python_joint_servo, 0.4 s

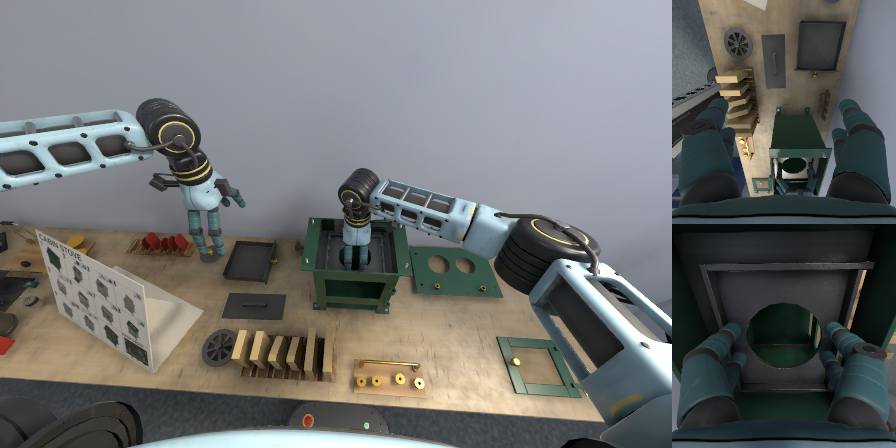R joints 72 14 -86 76 -107 87 62, 493 -25 239, -2 -3 -100, -100 0 2, 87, tips 19 -53 132, 19 51 133, -19 51 133, -19 -53 132. L joints 122 60 -123 110 -77 80 45, 453 270 385, 0 0 -100, 100 0 0, 112, tips 19 66 131, 19 -66 131, -19 -66 131, -19 66 131. Torso joints 852. Base. Camera 133 6 788, 64 4 -77, 6 -100 0
right.servo_j([1.252, 0.244, -1.509, 1.329, -1.861, 1.514, 1.088])
right.gripper.move(0.087)
right.move_thumb(0.019, -0.053, 0.132)
right.move_index(0.019, 0.051, 0.133)
right.move_middle(-0.019, 0.051, 0.133)
right.move_ring(-0.019, -0.053, 0.132)
left.servo_j([2.122, 1.045, -2.139, 1.918, -1.349, 1.401, 0.777])
left.gripper.move(0.112)
left.move_thumb(0.019, 0.066, 0.131)
left.move_index(0.019, -0.066, 0.131)
left.move_middle(-0.019, -0.066, 0.131)
left.move_ring(-0.019, 0.066, 0.131)
torso.move(0.852)
base.move(0.000, 0.000, 0.000)

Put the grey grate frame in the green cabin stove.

right.servo_j([1.164, 0.236, -1.561, 1.277, -1.937, 1.384, 1.075])
right.gripper.move(0.112)
right.move_thumb(0.019, -0.089, 0.116)
right.move_index(0.019, 0.098, 0.108)
right.move_middle(-0.019, 0.098, 0.108)
right.move_ring(-0.019, -0.098, 0.107)
left.servo_j([2.125, 1.050, -2.139, 1.926, -1.351, 1.402, 0.780])
